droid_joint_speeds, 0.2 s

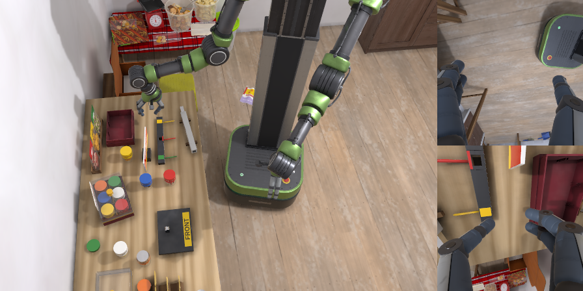R joints 69 10 72 2 -109 3, 236 -609 115, 8 -21 -97, 30 -93 22, 45, tips 0 -32 145, 12 30 147, -12 30 147. L joints -23 42 35 16 -114 25, 566 -19 207, 0 0 -100, -100 0 0, 126, tips 0 75 145, 12 -74 147, -12 -74 147. Torso joints 816. Base. Camera 1348 -169 1561, -56 -5 -83, -13 99 3

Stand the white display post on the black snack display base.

[0.04, -0.03, 0.02, 0.39, 0.00, 0.68, 0.64, 0.000, 0.000, 0.000, 0.000, 0.000, 0.000, 0.000, 0.000, 0.000, 0.00, 0.00, 0.00, 0.00, 0.00, 0.00, 0.00, 0.000, 0.000, 0.000, 0.000, 0.000, 0.000, 0.000, 0.000, 0.000, 0.000, 0.000, 0.000, 0.00]
